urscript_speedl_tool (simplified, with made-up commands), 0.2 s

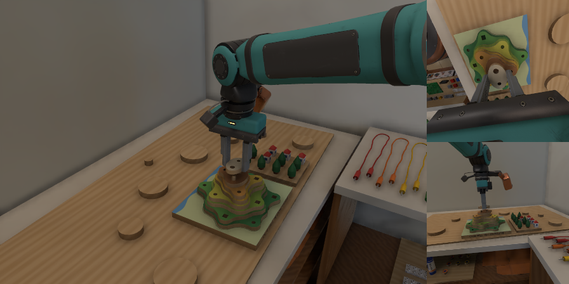R 47 416 654, 0 100 0, -86 0 50, 36. Camera 503, 0 49 87, 100 1 0

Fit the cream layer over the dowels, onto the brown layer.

speedl(in_tool([0.003, -0.007, 0.004, 0.00, 0.00, 0.00]), a=5)
rq_move(255)
